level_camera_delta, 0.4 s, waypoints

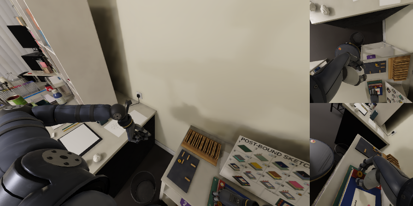R 340 748 76, 1 100 0, -75 1 66, 23, tips 15 28 124, 24 66 125, 6 66 125, -10 41 66, -21 39 60. L -42 505 324, 87 49 -10, 48 -87 -5, 17, tips 15 -31 125, 24 -62 126, 6 -63 125, -10 -40 66, -21 -39 60. Base. Camera 809, 0 64 77, 100 0 0

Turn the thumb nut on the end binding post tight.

R498499499500415501499t500500500i500500500m500500500r500500500l500500500 L500500499500500500499t501499499i500500500m500500500r500500500l500500500 B500500500
